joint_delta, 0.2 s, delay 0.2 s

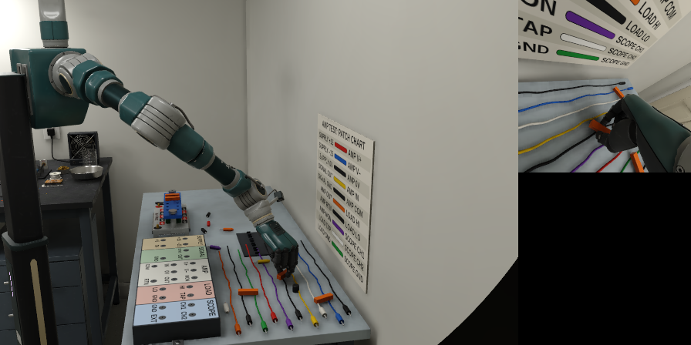R joints 22 75 -62 75 36 -51 110, 380 -626 28, 0 1 -100, 17 -98 -1, 1, tips 15 35 124, 16 60 125, 6 44 70, -10 40 62, -21 40 56. Torso joints 889. Base. Camera -447 -1554 627, 61 75 -26, 78 -63 -1

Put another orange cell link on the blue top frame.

R468558492645419520523499t501510497i501489496m500500495r500501495l500501497
